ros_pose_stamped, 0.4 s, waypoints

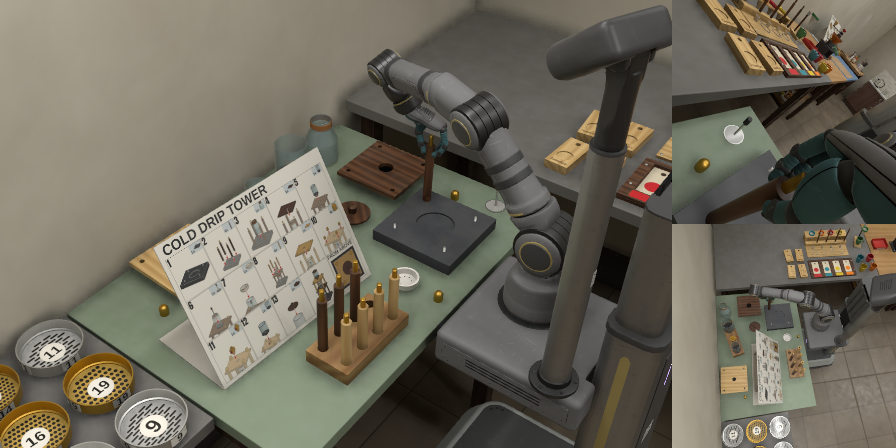R 424 -158 169, 0 0 -100, -97 -26 0, 12, tips 11 27 104, 20 52 105, 5 51 104. Base. Camera -386 1197 1237, 48 -61 -63, -79 -62 -1
pose: {position: {x: 0.4241, y: -0.1578, z: 0.1691}, orientation: {x: -0.794, y: 0.608, z: 0.000, w: 0.000}}
gripper: {position: 0.0124}
thumb: {thumb_x: 0.0106, thumb_y: 0.0265, thumb_z: 0.1039}
index: {index_x: 0.0202, index_y: 0.0519, index_z: 0.1047}
middle: {middle_x: 0.0050, middle_y: 0.0513, middle_z: 0.1043}
base: {forward: 0.0000, left: 0.0000, turn_left: 0.000}

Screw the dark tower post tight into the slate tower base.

pose: {position: {x: 0.4239, y: -0.1577, z: 0.1716}, orientation: {x: -0.860, y: 0.510, z: 0.000, w: 0.000}}
gripper: {position: 0.0144}
thumb: {thumb_x: 0.0093, thumb_y: 0.0261, thumb_z: 0.1039}
index: {index_x: 0.0204, index_y: 0.0528, index_z: 0.1047}
middle: {middle_x: 0.0052, middle_y: 0.0533, middle_z: 0.1045}
base: {forward: 0.0000, left: -0.0001, turn_left: 0.000}
